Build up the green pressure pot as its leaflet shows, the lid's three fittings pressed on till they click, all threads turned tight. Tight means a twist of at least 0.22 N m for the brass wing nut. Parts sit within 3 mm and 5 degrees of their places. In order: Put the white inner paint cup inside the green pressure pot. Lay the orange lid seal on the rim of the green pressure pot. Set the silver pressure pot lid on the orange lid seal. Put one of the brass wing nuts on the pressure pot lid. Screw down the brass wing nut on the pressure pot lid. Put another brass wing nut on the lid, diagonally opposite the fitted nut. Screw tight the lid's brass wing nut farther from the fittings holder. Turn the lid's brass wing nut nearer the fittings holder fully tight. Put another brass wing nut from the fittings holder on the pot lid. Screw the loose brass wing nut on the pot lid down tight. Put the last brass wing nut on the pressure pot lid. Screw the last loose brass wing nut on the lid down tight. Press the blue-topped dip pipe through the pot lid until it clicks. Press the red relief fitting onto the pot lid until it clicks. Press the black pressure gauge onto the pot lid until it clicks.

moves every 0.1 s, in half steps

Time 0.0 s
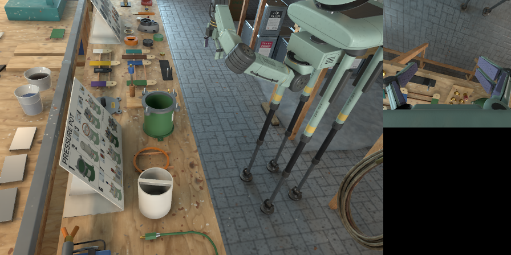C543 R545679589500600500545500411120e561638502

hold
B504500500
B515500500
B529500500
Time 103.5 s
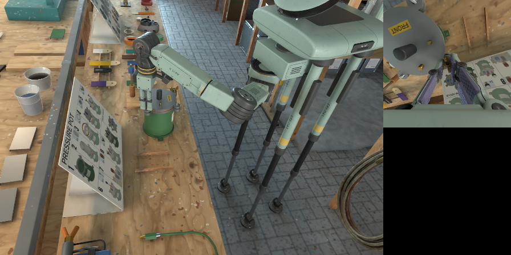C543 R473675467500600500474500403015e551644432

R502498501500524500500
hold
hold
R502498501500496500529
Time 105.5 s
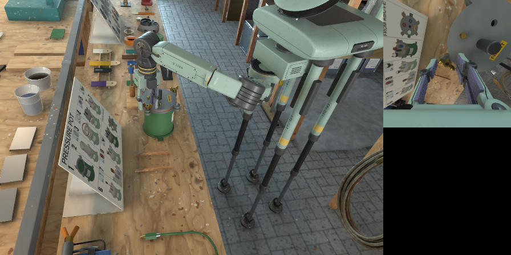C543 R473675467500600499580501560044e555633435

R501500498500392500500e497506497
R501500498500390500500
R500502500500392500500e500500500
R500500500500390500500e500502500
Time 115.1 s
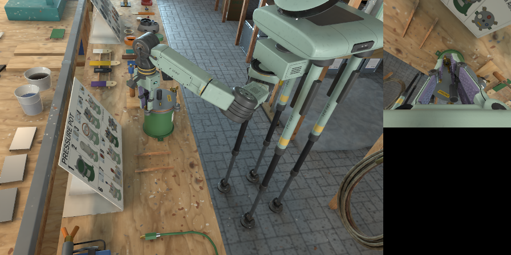C543 R473675467501600500433501574015e552642433

R500498500500610500500e502496501
R500498500500610500500e504494501
R500498500502610501500
R500498500502612501500e500498500
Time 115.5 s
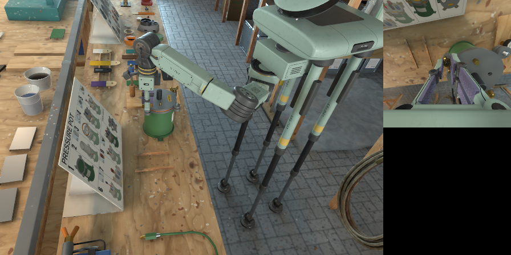C543 R473675467500600499509501600015e552643433

R500498500500610500500
R499498502500608500500e496504500
R499498502501612498500e501494503
R499498502501608498500
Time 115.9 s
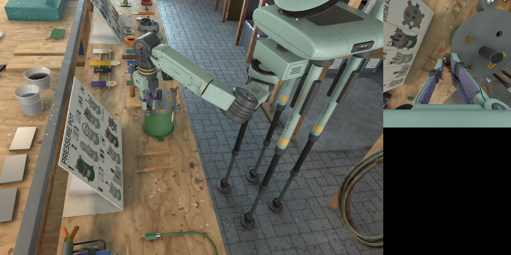C543 R473675467500600499574501567015e552642433

R499498502500608500500e500500500
R499498502500610500500e502496501
R499498502500610500500
R499498502500610500500e500498500
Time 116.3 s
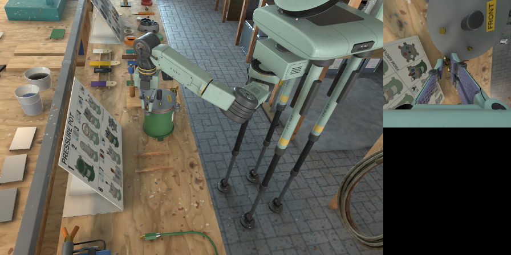C543 R473675467499600500598501481015e551643432

R501498503502608501500e502494501
R501498503500610500500e502494501
R501498503501610498500e499496502
R501498503501612498500
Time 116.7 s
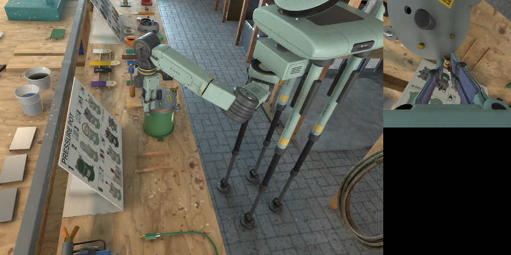C543 R473675467499600500552501415015e552642432

R501498503500610500500
R501498503500608500500e500502500
R501498503500602500500e504492501
R502498501500564500500
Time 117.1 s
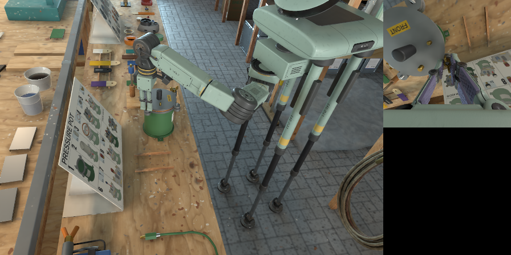C543 R473675467500600500473500404015e551644432

R502498501500522500500
hold
hold
R501498503500498500529
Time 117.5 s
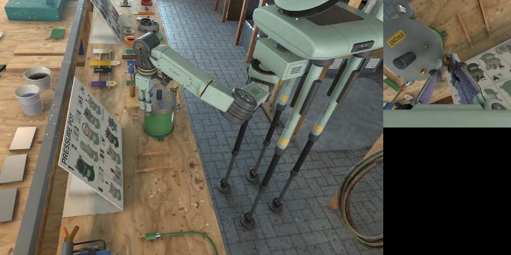C543 R473675467500600500464500407015e551644432

R501498503500492500500
R502498501500480500500
R500500500500464500500
R498500499500434500500
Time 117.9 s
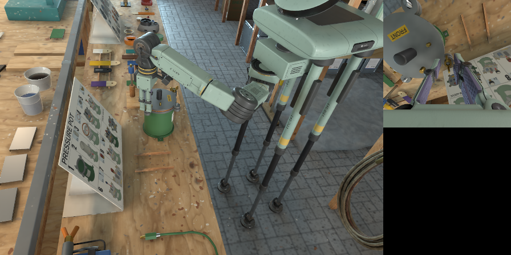C543 R473675467500600500474500403029e551643432

R498500499500406500500
R501500498500392500500
R501500498500392500500e516466508
R500500500500390500500
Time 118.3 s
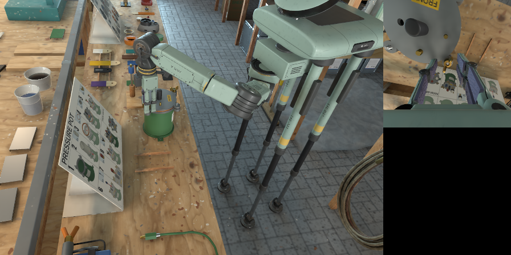C543 R473675467500600500552500414044e554637434

R500498500500390500500
R500500500500392500500e504492501
R499500497500392500500
R498500499500392500500e499506497
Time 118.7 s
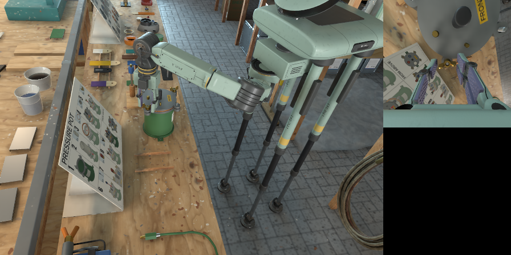C543 R473675467500600500598500481044e555633435

R500500500499392502500
R500502500499390502500e503502499
R501498498500392500500e500502500
R500500500500392500500e498504499
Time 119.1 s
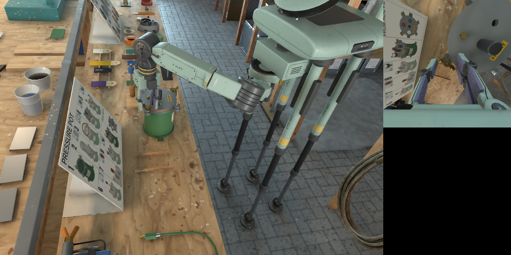C543 R473675467500600500580500560044e555633435

R500500500500392500500e498502499
R500500500500390500500e502496501
R501500498500392500500e500500500
R502500501500392500500e502498501
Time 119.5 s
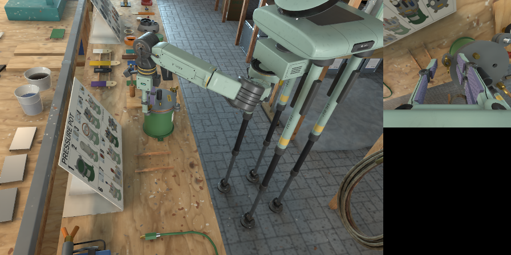C543 R473675467500600499511501599044e555633435

R502500501500390500500e498504499
R502500501500392500500
R500500500500390500500e500500500
R500498500500390500500e498500499
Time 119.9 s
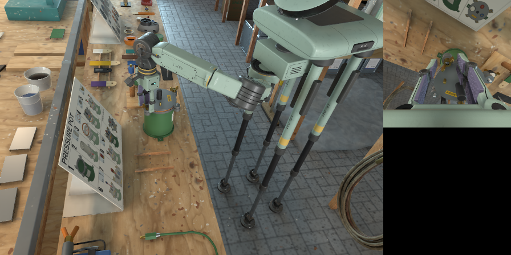C543 R473675467500600500433500575044e556633435

R500500500500392500500e496506499
R502500501500392500500e500500500
R499502502500390500500e496506499
R500500500500392500500
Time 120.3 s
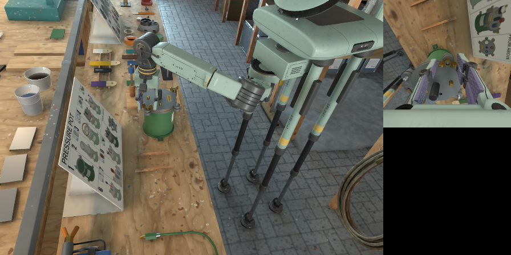C543 R473675467500600500400500501044e555634435

R500500500500394500467e506482507
R500498500500400500500e504486506
R500500500500414500460e498502499
R500502500500436500461
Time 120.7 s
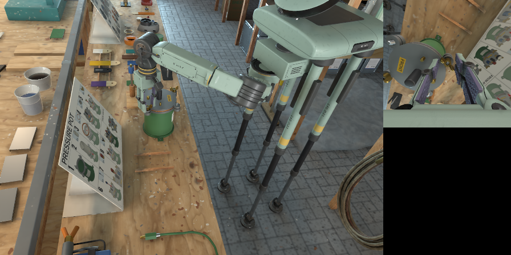C543 R473675467500600500421500439036e556631436

R499500502500460500500
R504500501501480498500
hold
hold
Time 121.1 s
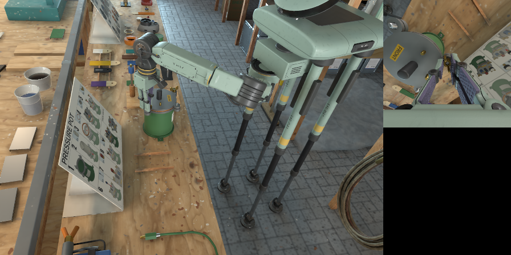C543 R473675467500600500440500420015e557630436

R502498501500512500500
R502498501500526500500
R502498501500542500500
R502498501500552500500
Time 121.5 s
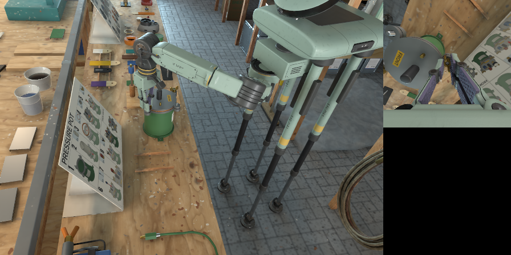C543 R473675467500600500427500431014e556632436

R502498501500556500500
R502498501500556500500e489522494
R502498501500556500500
R502498501500558500500
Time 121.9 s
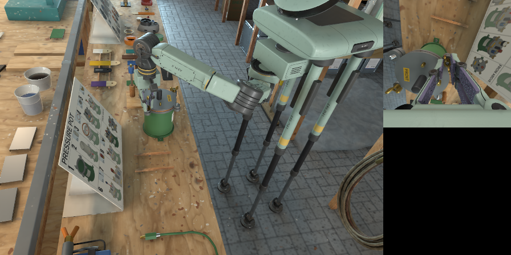C543 R473675467500600500406500466014e555636434

R502498501500558500500
R502498501500558500500
R502498501500558500500
R500498500500556500500
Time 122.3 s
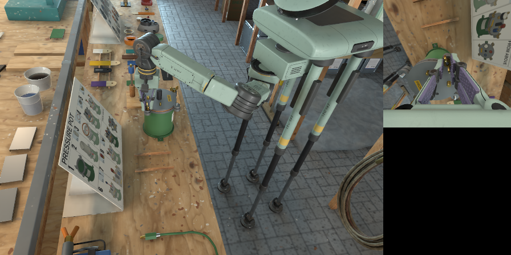C543 R473676467500600500400500507014e553639433

R500498500500558500500
R500498500500558500500
R500498500500556500500
R500498500500556500500
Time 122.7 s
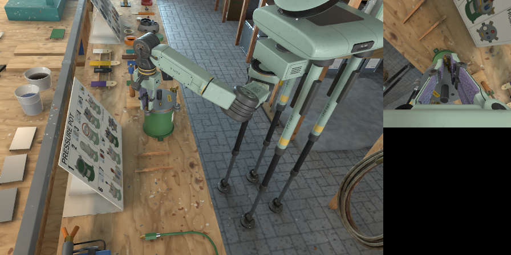C543 R473676467500600500412500548014e552642433

R500498500500554500500e502496501
R500498500500556500500
R500498500500556500500
R500498500500556500500
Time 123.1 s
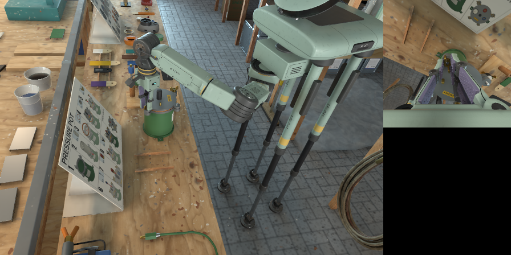C543 R473676467500600500435500576014e552643433

R500498500500556500500
R500498500500552500500e502494501
R500498500500540500500e507482503
R500498500500528500500e507484503
